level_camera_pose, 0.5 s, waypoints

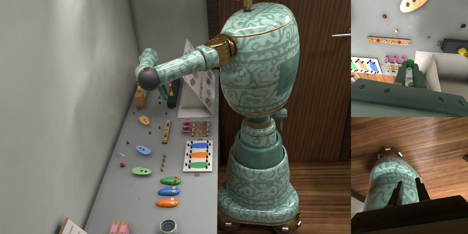R 483 1396 1806, -2 93 -38, 100 -1 -7, 30. L -154 909 1523, 25 96 -8, 27 1 96, 16. Base. Camera 1866, -6 56 82, 99 11 0
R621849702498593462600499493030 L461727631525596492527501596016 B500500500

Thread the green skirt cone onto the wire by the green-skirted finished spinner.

R621849701 L459720661526597498506501600000
